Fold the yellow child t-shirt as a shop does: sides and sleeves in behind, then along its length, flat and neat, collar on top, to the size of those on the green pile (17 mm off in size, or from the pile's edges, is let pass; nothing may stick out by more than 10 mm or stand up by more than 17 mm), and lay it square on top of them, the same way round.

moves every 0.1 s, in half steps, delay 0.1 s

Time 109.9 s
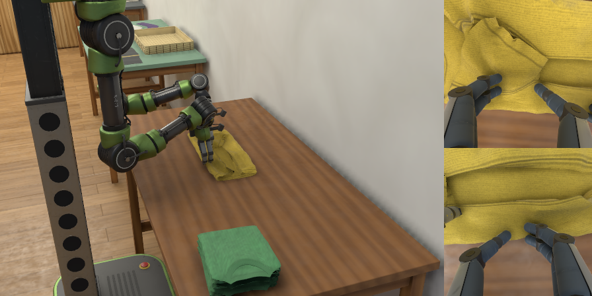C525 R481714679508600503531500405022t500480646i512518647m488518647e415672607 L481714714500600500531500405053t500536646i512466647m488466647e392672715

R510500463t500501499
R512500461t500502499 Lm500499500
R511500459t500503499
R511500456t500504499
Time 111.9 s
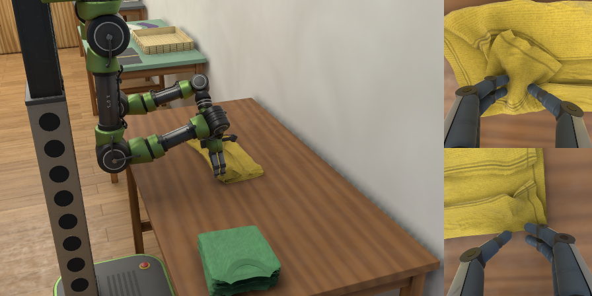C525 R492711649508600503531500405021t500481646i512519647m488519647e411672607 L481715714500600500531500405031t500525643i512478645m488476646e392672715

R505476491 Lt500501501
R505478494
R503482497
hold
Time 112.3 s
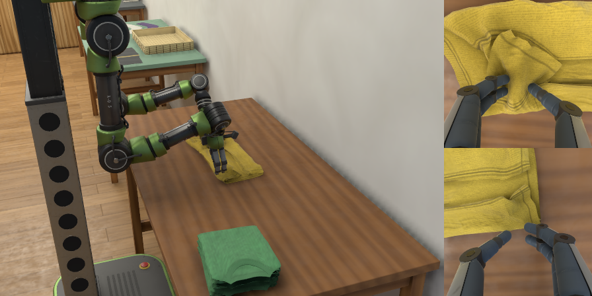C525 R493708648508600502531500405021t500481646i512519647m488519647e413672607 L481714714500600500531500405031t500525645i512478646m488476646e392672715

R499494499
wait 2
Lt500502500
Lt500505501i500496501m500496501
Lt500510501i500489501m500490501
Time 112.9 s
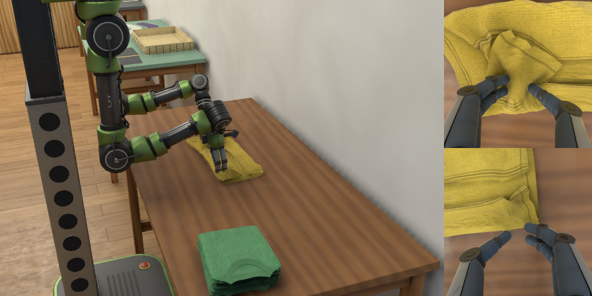C525 R493707648508600502531500405021t500481646i512519647m488519647e413672608 L481714714500600500531500405031t500525645i512478646m488476646e392672715

Lt500513501i500484501m500485501
Lt500512500i500484500m500486499
Lt500510500i500485500m500488499
Lt500508500i500488500m500492499
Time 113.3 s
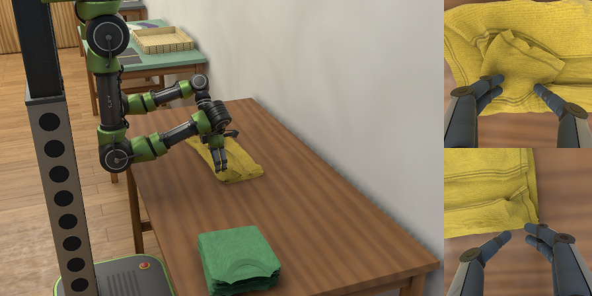C525 R493707648508600502531500405021t500481646i512519647m488519647e413672608 L481714714500600500531500405053t500536645i512468646m488465647e392672715

Li500490500m500496500
Li500493500m500501500
Lt500499500i500498500
Lt500488499i500510500m500509500
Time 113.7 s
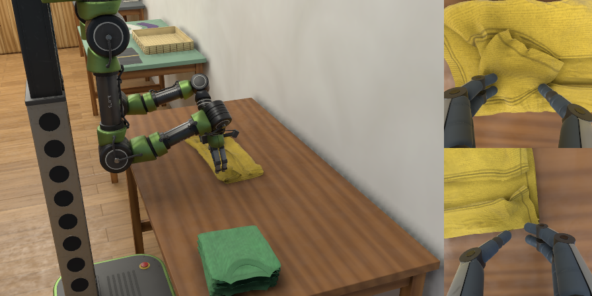C525 R493707648508600502531500405021t500481646i512519647m488519647e413672608 L481715714500600500531500405068t500543645i512457646m488459646e392672715

Lt500477496i500520498m500516498
Lt500471492i500525496m500521496
Lt500480495i500519497m500517497
Lt500492499i500510499m500509499
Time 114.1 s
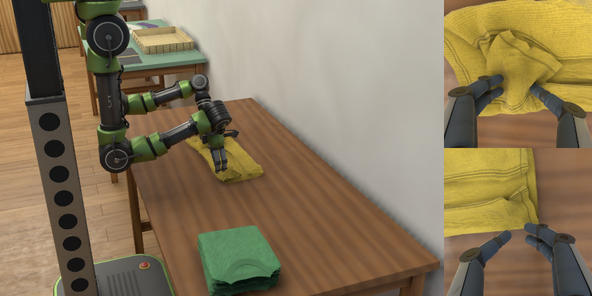C525 R493707648508600502531500405021t500481646i512519647m488519647e413672608 L481715714500600500531500405026t500519641i512476644m488475644e392672715

Lt500501503i500503501m500503501
Lt500503504i500501502m500501502
Lt500504503i500500502m500499502
hold
Lm500500501
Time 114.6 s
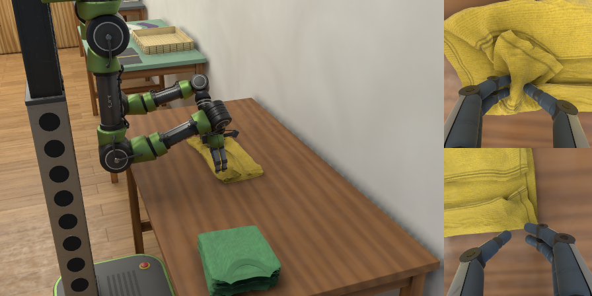C525 R493707648508600502531500405021t500481646i512519647m488519647e413672608 L481715714500600500531500405021t500519644i512481646m488480646e392672715

Lt500502501m500500501
hold
Lt500502501
Li500499501m500499500
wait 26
L497496500
L497492500t500502501i500499500
L499486499t500503501i500497500m500498501
L499480499t500503501i500496500
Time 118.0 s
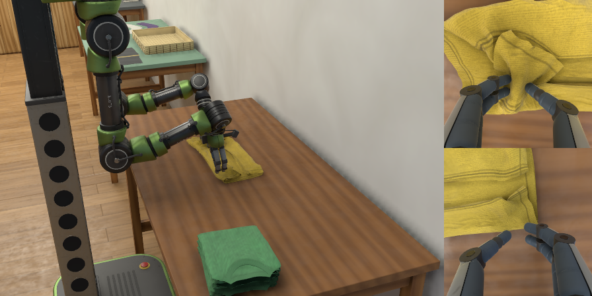C525 R493707648508600502531500405021t500481646i512519647m488519647e413672608 L481714714500600500531500405023t500520645i512481646m488480646e392672715

L497472500t500503500m500498500
L496466502t500502500
L493462504m500499500
L490460507
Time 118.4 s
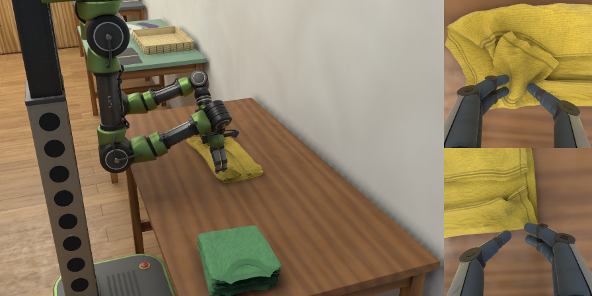C525 R493707648508600502531500405021t500481646i512519647m488519647e413672608 L481710715500600500531500405030t500524645i512477646m488478646e392672715

L488462510
L486468515
L484474517
L481478520
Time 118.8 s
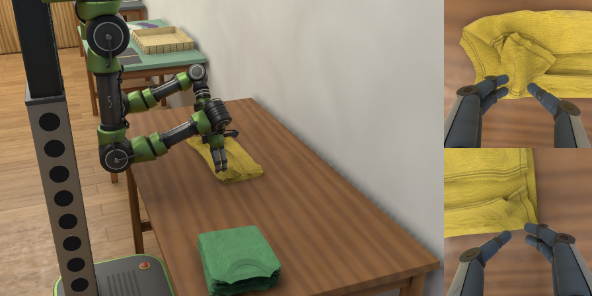C525 R493707648508600502531500405021t500481646i512519647m488519647e413672608 L479704716500600500531500405030t500524645i512477646m488477647e392672716

L479484522
L482488522
L488492516
hold
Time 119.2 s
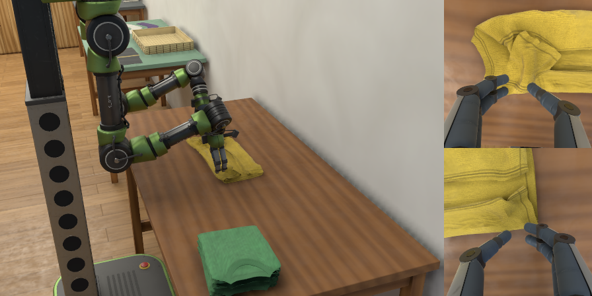C525 R493707648508600502531500405021t500481646i512519647m488519647e413672608 L477702719500600500531500405030t500524645i512477646m488477647e391672716

hold
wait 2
R501500499t500494500i500505500m500505500 L494500500t500495500i500505500m500505500
R504502496 L492502500
R508504494500502500500t500495500 L487506502m500505500
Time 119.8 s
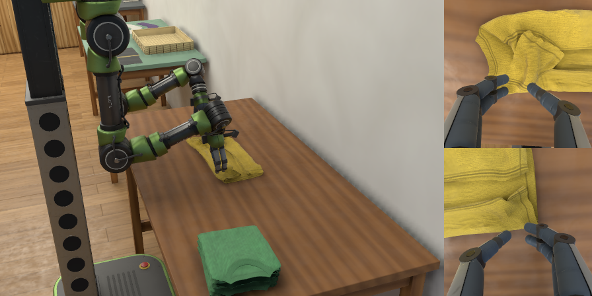C525 R493707648508600502531500405025t500478646i512520647m488521647e413672608 L476701721500600500531500405027t500522645i512479646m488479647e391672716

R510506493 L486506503t500495500i500505500m500505500
R511508494i500501500 L483508506t500499500i500501500m500501500
R511510494499502501500 L480508506t500491497i500507498m500507498
R511512494500502503500 L480510506t500498500i500503500m500502500
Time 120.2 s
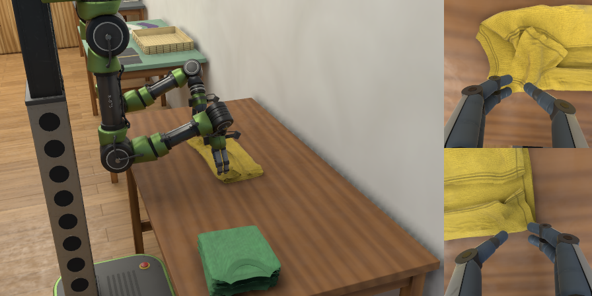C525 R495708647508600502530500405032t500475646i512523647m488524647e415672608 L474702721500600500531500405018t500518645i512483646m488483647e388672715

R511514494500502503500 L480510506t500491497i500507498m500508498
R510520495500504503500 L479510508t500502502i500500501m500499501
R506522497499504504500 L478510506t500493497i500505498m500506498
R504522498 L478510506t500504502i500498501m500497501
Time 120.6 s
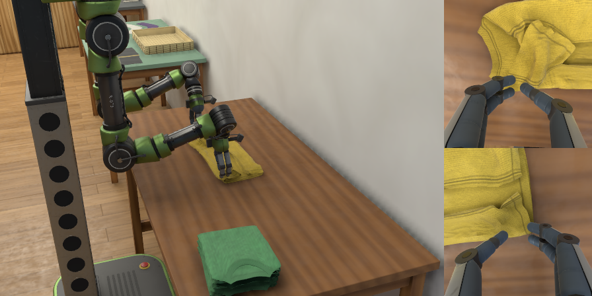C525 R497710646506600502529500404032t500475646i512524647m488524647e416672608 L471704722500600500531500405006t500512644i512488645m488488646e386672715

R501520499 L479510505i500498501
R500518500 L482510505
R499514499 L482510505
R499512499 L485508505
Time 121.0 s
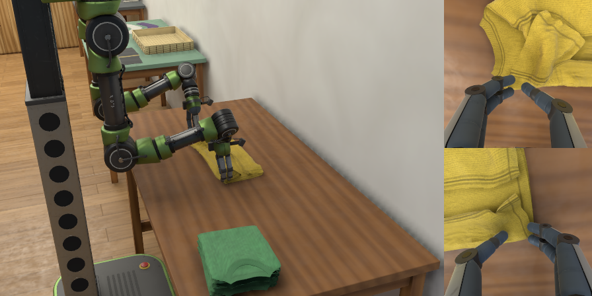C525 R497714646505600502528500404032t500475646i512524647m488524647e417672609 L468706723500600500531500405011t500515645i512486646m488486646e383672714

R499508499 L487506505
Ri500501500
hold
hold
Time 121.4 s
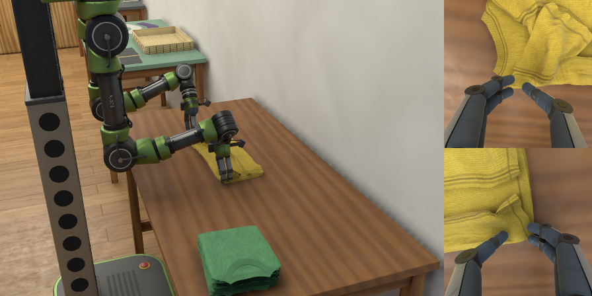C525 R497715646505600502528500404032t500475645i512523646m488524647e417672609 L466707724500600500531500405012t500515646i512486647m488486646e381672713

R499506499
Ri500501501
Rm500501500
R497506500t500505500i500496501m500495500
R496506504
R496506507i500496500m500495500
R495506509t500505500i500495500m500495500
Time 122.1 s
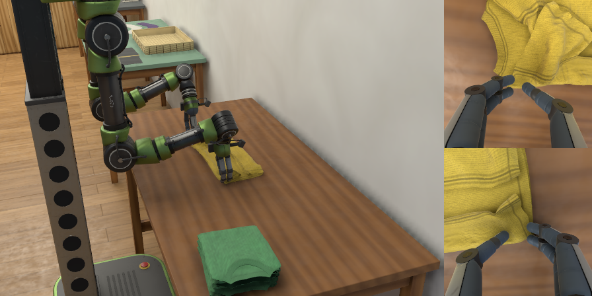C525 R497715646505600502528500404027t500477645i512522647m488521647e417672609 L466707724500600500531500405012t500515646i512486647m488486646e381672713

R495506509t500504500i500495500m500495500
R495506509t500504500m500495500
R495506509t500504500i500496500m500495500
R496506507t500503501i500496501m500495500
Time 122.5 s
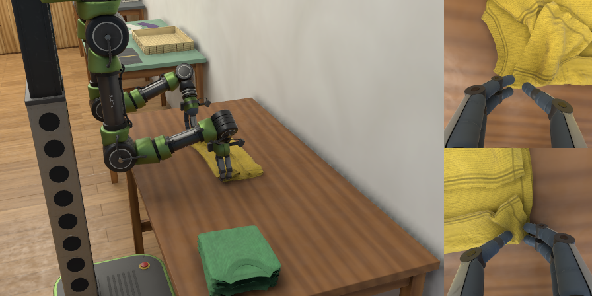C525 R497715648505600502528500404017t500483645i512517646m488516647e417672608 L466707724500600500531500405012t500515646i512486647m488486646e381672713

R496506507t500503501m500495500
R496506507t500503501i500496501m500495500
Rt500504500i500495500m500494500
Rt500504500i500495500m500494500
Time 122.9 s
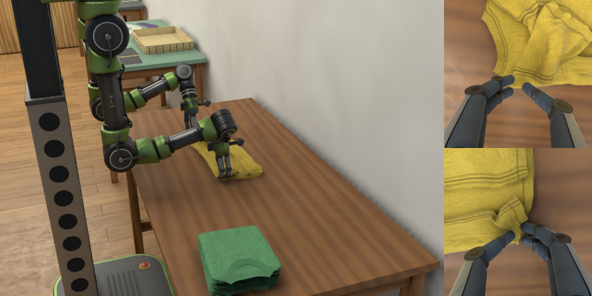C525 R497715649505600502528500404007t500488645i512514647m488511647e417672608 L466707724500600500531500405012t500515646i512486647m488486646e381672713

Rt500505500i500494500m500493499
Ri500499500m500493499
Rt500501500i500498500m500497499
R497508500t500507497i500493498m500492497
Rt500513493i500488495m500487494
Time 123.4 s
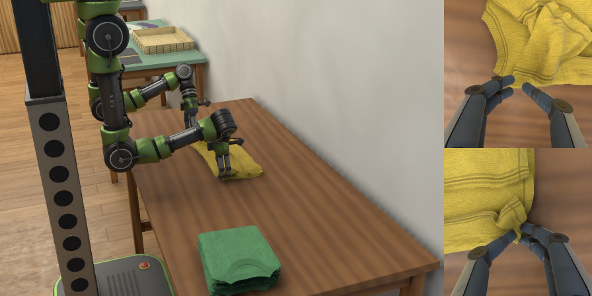C525 R497715649505600502528500404004t500489646i512512647m488509648e417672609 L466707724500600500531500405012t500515646i512486647m488486646e381672713

Rt500517492i500485494m500484493
Rt500516492
hold
Rm500485493
L499500499
L497504497
R497504500 L497510497
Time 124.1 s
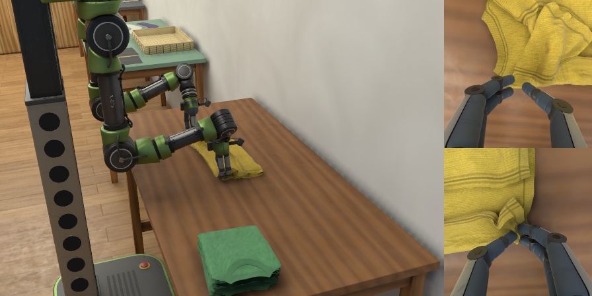C525 R496715650505600502528500404000t500491645i512508646m488507647e417672609 L466707724500600500531500405012t500515646i512486647m488486646e381672713

R496502499 L498516496
L498520496
R497500497 L498522496
R499500499 L498522496
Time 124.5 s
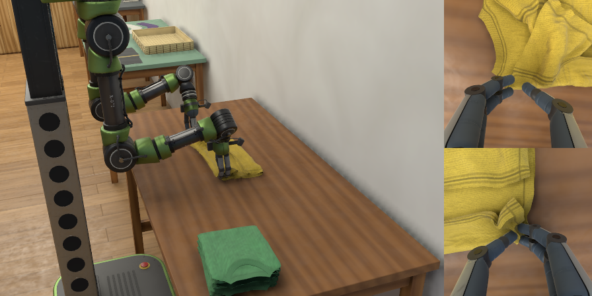C525 R496715650505600502528500404000t500491645i512508646m488507647e417672608 L466710724500600500531500405012t500515646i512486647m488486646e380672713

L498522496
L498520496
L498518496
L500514497
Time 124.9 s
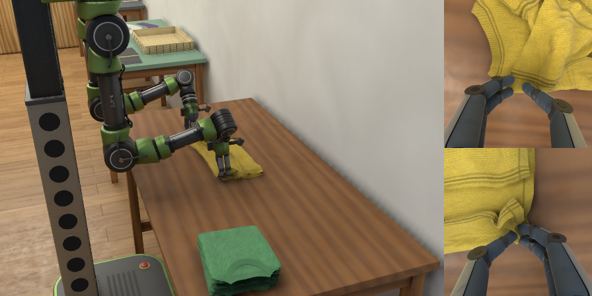C525 R496715649505600502528500404000t500491645i512508646m488507647e417672608 L465713723500600500531500405012t500515646i512486647m488486646e380672712

L500508500
L500504506
L499502510
L498502511
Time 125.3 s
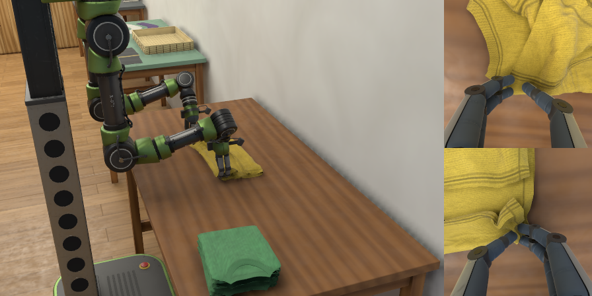C525 R496715649505600502528500404000t500491645i512508646m488507647e417672608 L466715723500600500531500405012t500515646i512486647m488486646e380672712

L498502514
L498502514i500499500
L498502517
L498502517
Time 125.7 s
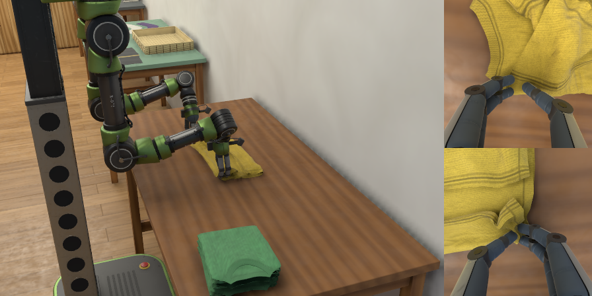C525 R496715649505600502528500404000t500491645i512508646m488507647e417672609 L466715725500600500531500405012t500516646i512486646m488486646e380672713

L498502517m500498501
L498502517
L498502517
L498502517
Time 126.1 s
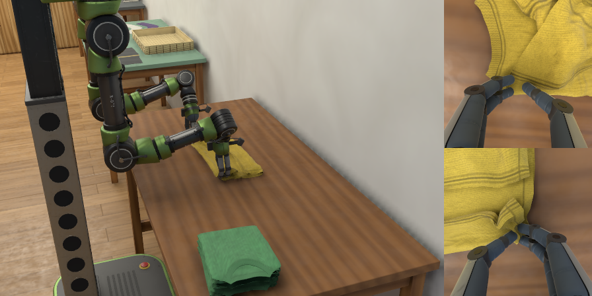C525 R496715649505600502528500404000t500491645i512508646m488507647e417672609 L466715728500600500531500405012t500516646i512486646m488486646e381672713

L496502516i500499501m500498501
L496502516
L496502516
L498502514m500497501
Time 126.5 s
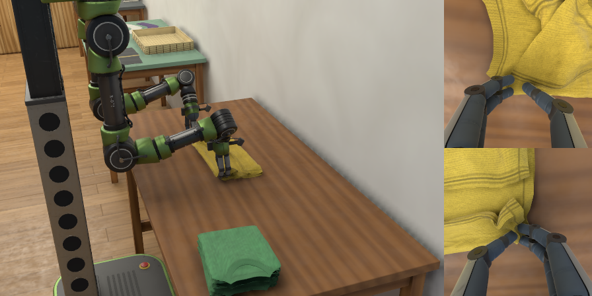C525 R496715649505600502528500404000t500491645i512508646m488507647e417672609 L466715730500600500531500405013t500516646i512486647m488486646e382672713

L498502511
L497502509
hold
Lt500500499i500498500
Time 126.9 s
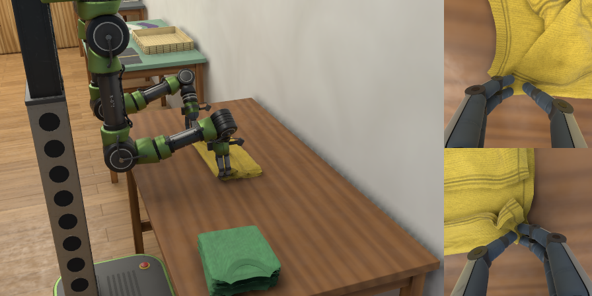C525 R496715649505600502528500404000t500491645i512508646m488507647e417672609 L465715732500600500531500405013t500516646i512486647m488486646e383672713

L497502503
Lt500499499
Lt500499500m500497502
L499500501i500499500m500498501
L499490501t500501500i500498500m500497501
L499476501t500505500i500495500m500493500
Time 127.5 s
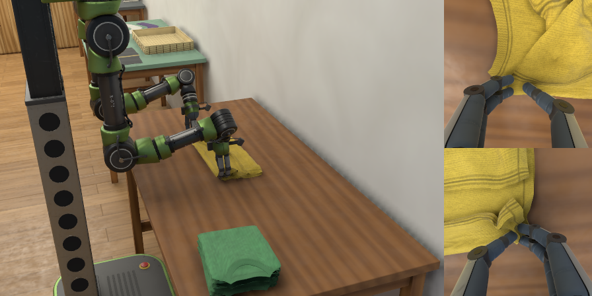C525 R496715649505600502528500404000t500491645i512508646m488507647e417672608 L465715732500600500531500405014t500516645i512485646m488486647e383672713

L504464498t500508500i500492500m500491500
L513456493t500508500i500493500m500492499
L532462483i500495500m500495500
L552472474
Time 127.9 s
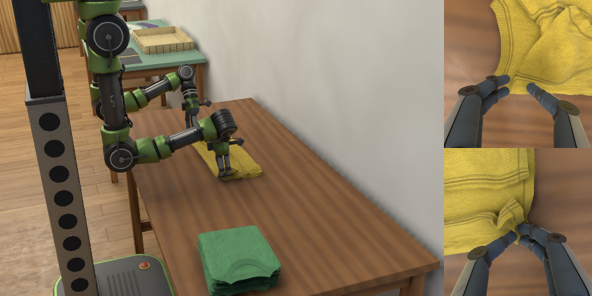C525 R496715650505600502528500404000t500491645i512508646m488507647e417672609 L467709732500600500531500405029t500524645i512478647m488478646e384672714

L568488468
L575502467
L563518471
L545532479
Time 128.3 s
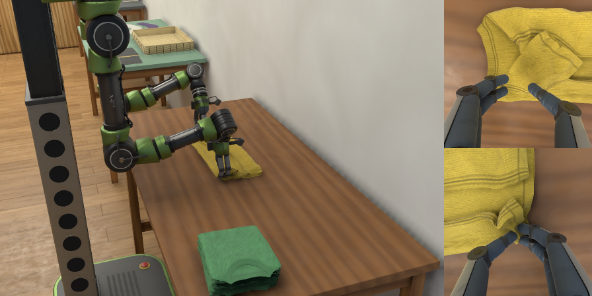C525 R496715649505600502528500404000t500491645i512508646m488507647e417672609 L477708727500600500531500405032t500525645i512476647m488476647e392672717

L522538488
L508538494
L501526499
hold
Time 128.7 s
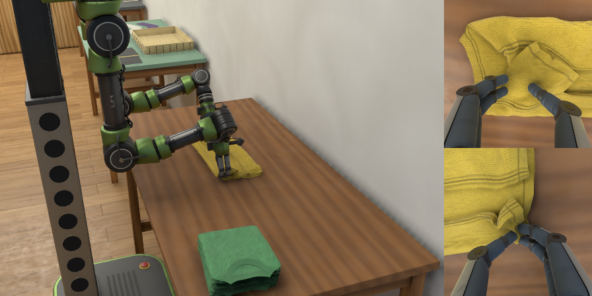C525 R496715649505600502528500404000t500491645i512508646m488507647e417672608 L482714725500600500531500405032t500525645i512476647m488476647e395671717

L499494499
L499478499
L503466500t500500501
L510458501
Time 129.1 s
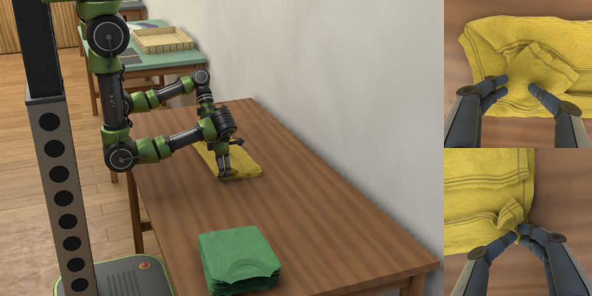C525 R496715649505600502528500404000t500491645i512508646m488507647e417672608 L482713725500600500531500405032t500525645i512476647m488476647e395671717

L524464504
L538472506
L551488507
L555500508
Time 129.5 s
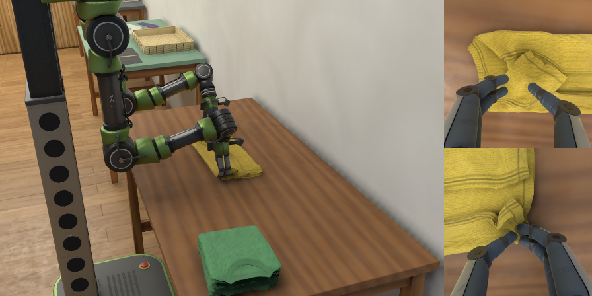C525 R496715649505600502528500404000t500491645i512508646m488507647e417672608 L486707726500600500531500405032t500525646i512476647m488476647e399671718

L545518507
L531532505
L517540502
L507538501
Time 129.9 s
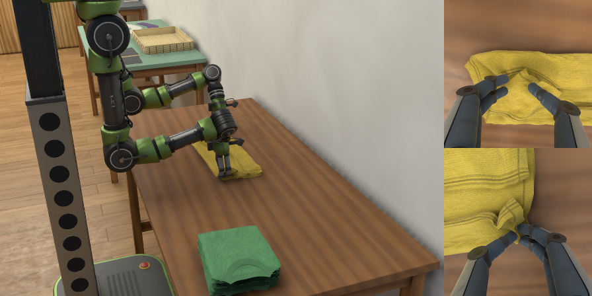C525 R496715649505600502528500404000t500491645i512508646m488507647e417672608 L493710727500600500531500405032t500525646i512476647m488476647e406669720

L501526501
hold
L497494500t500500499
L499478499
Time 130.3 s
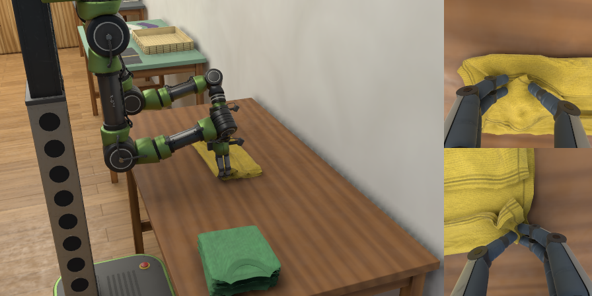C525 R496715649505600502528500404000t500491645i512508646m488507647e416672608 L494714727500600500531500405032t500525646i512476646m488476647e406669720

L500466503
L506458508
L513464521
L522472532
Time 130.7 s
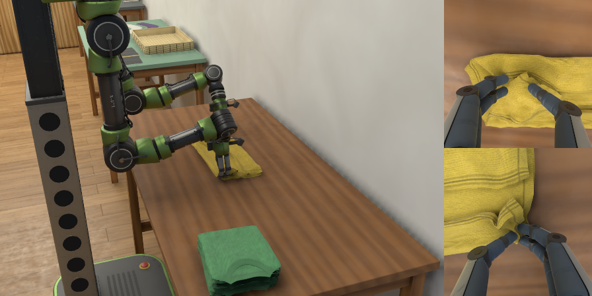C525 R496715649505600502528500404000t500491645i512508646m488507647e417672608 L495709729500600500531500405032t500525645i512476647m488476647e408668721

L527488542
L531502546
L525518540
L518534528
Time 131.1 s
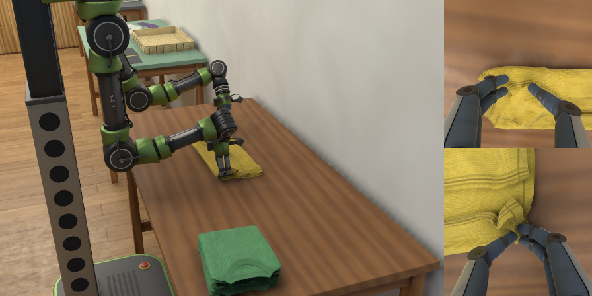C525 R496715649505600502528500404000t500491645i512508646m488507647e416672608 L500708736500600500531500405032t500525645i512476647m488476647e414666724

L509540514
L503538506
L500526503
L499512501
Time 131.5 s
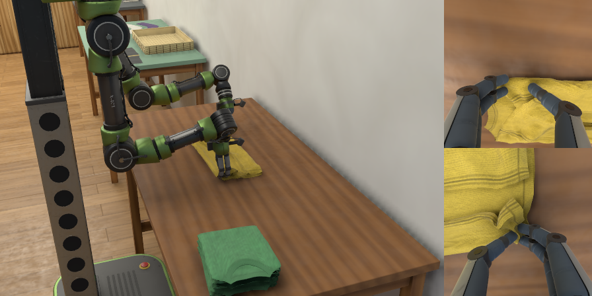C525 R496715649505600502528500404000t500491645i512508646m488507647e416672608 L501714737500600500531500405032t500525645i512476646m488476647e415666725

L497492500
L499476499
L503464491t500500501m500499500
L507458481
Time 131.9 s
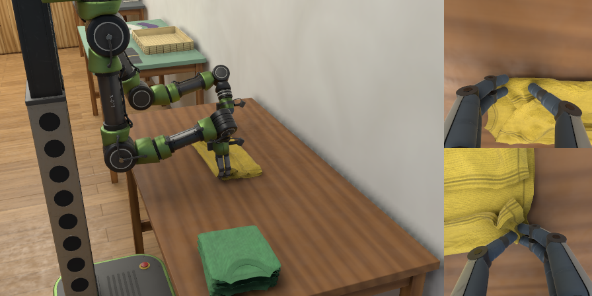C525 R496715649505600502528500404000t500491645i512508646m488507647e416672608 L501712737500600500531500405032t500525645i512476646m488476647e415666725

L516462457
L525472433
L533488413
L537502406
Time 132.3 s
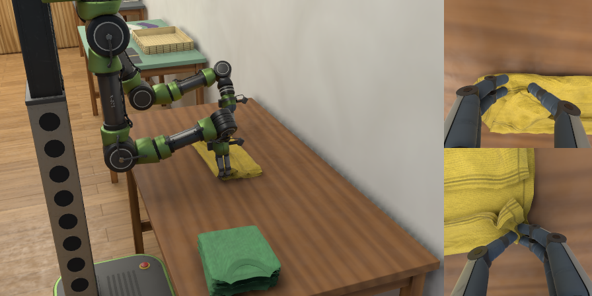C525 R496715649505600501528500404000t500491645i512508646m488507647e416672608 L504707730500600500531500405032t500525646i512476646m488476647e416666724

L532518420
L522534441
L512540467
L504538484
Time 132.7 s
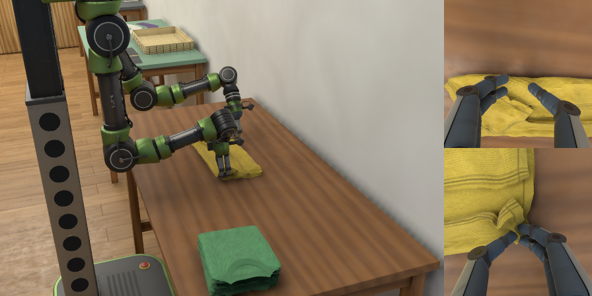C525 R496715649505600502528500404000t500491645i512508646m488507647e416672608 L509711718499600500531500405032t500525646i512476646m488476647e419665720

L500526494
hold
L497494500
L497478500
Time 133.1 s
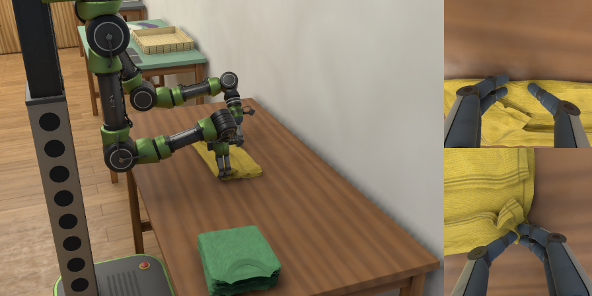C525 R496715649505600502528500404000t500491645i512508646m488507647e416672608 L510715717500600500531500405032t500525646i512476646m488476647e419665720

L500464497t500500499
L503456491
L502462489
hold
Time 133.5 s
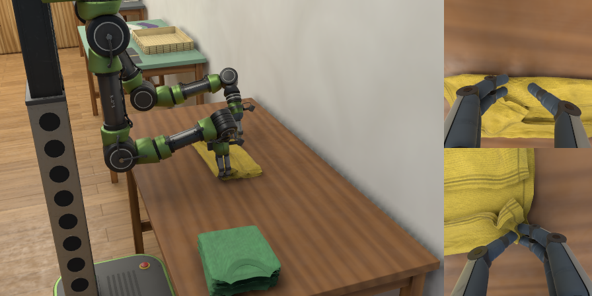C525 R496715649505600502528500404000t500491645i512508646m488507647e416672608 L510709716500600500531500405032t500525645i512476646m488476647e420665719

hold
Lt500500501
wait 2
L504498487
L509498473
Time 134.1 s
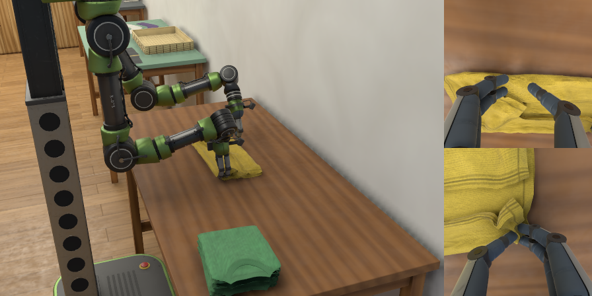C525 R496715649505600502528500404000t500491645i512508646m488507647e416672608 L510708716500600500531500405032t500525646i512476647m488476647e420664719

L513496457500502503500
L514496447
L515496440
L518496434499500501500
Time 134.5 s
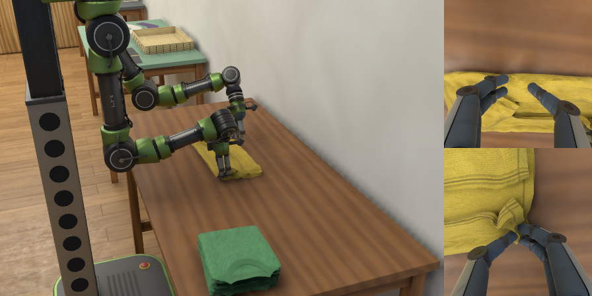C525 R496715649505600502528500404000t500491645i512508646m488507647e416672608 L512707709499600500530500405032t500525646i512476646m488476647e423663717

L522494430499500501500
L525494424497502503500
L524496419499502504500
L527494416
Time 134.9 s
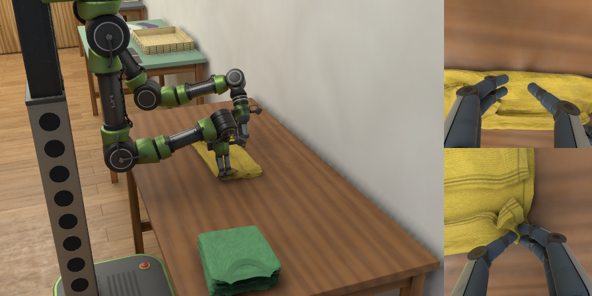C525 R496715649505600502528500404000t500491645i512508646m488507647e416672608 L516707698497600499530500405032t500525646i512476647m488476647e427661713

L526494414499502504500
L526494414
L524494416497502503500
L524496419
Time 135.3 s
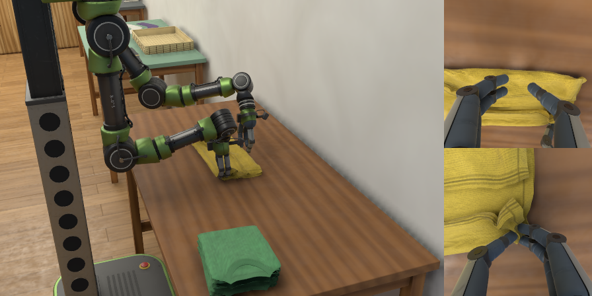C525 R496715649505600502528500404000t500491645i512508646m488507647e416672608 L521706684495600499529501404032t500525646i512476646m488476647e433658708

L523494423497502503500
L522496427
L519494433
L518496440499500501500
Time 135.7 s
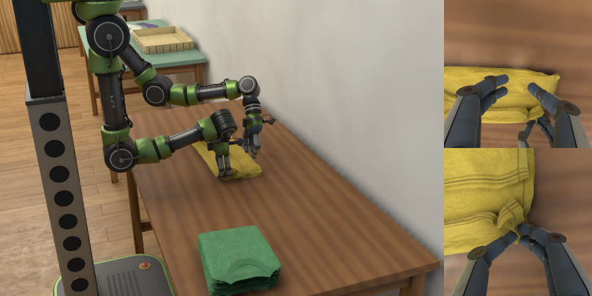C525 R496715649505600502528500404000t500491645i512508646m488507647e416672608 L524706672493600498528500404032t500525646i512476647m488476647e438654705

L515496446499500501500
L513496454
L508496469499500501500
hold
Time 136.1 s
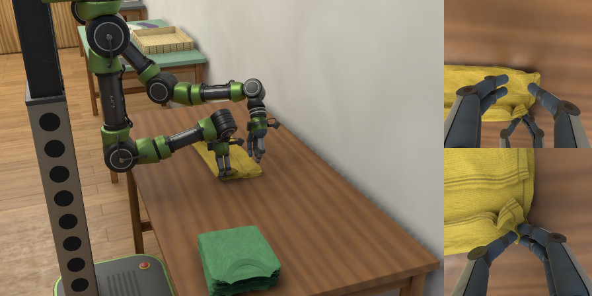C525 R496715649505600502528500404000t500491645i512508646m488507647e416672608 L528705662492600498528500404032t500525646i512476646m488476647e443649700

hold
hold
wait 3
L497498503
hold
